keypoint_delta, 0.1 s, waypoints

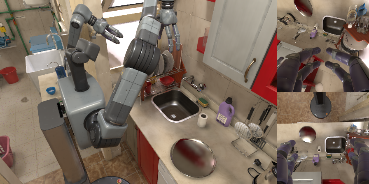R 135 401 954, 0 100 0, -46 0 89, 151, tips 22 -87 176, 22 87 176, -22 87 176, -22 -87 176. L -139 454 1155, 75 65 13, -43 33 84, 14, tips 22 18 175, 22 -16 175, -22 -16 175, -22 16 175. Camera 1184, -1 61 79, 100 2 0

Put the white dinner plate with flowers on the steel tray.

R500500499 L540537579506490511509488502t500500501i500498502m500498502r500501502
